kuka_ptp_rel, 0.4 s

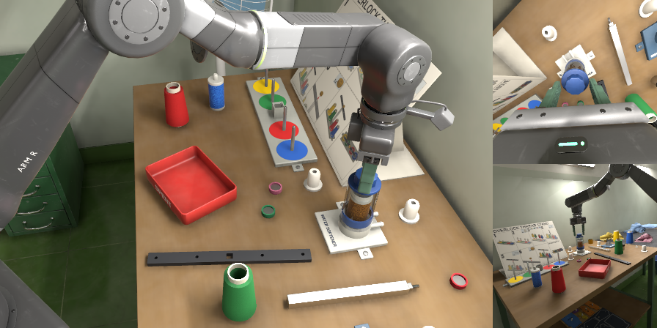R joints 26 58 44 0 77 -138, 648 -355 152, 0 0 -100, -93 -37 0, 56. Torso joints 476. Base. Camera 75 -550 703, 57 46 -68, 63 -78 -1

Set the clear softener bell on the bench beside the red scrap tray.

PTP_REL {A1 0.04, A2 0.27, A3 0.02, A4 0.04, A5 -0.18, A6 0.02}
GRIP(26.0)
